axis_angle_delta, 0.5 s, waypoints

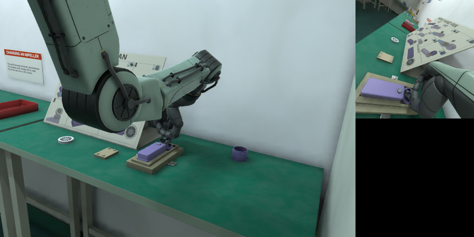R 574 126 52, 0 0 -100, 31 95 0, 0, tips 22 45 129, 25 63 130, 8 53 90, -13 49 79. Camera -90 -336 368, 80 51 -30, 55 -83 5

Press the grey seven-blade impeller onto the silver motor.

position: -0.1 0.0 -2.0; rotation: -0.69 0.59 0.43 0.2; thumb: 0.0 0.5 0.0; index: 0.0 0.0 0.1; middle: 0.0 0.0 0.0; ring: 0.0 0.0 0.0
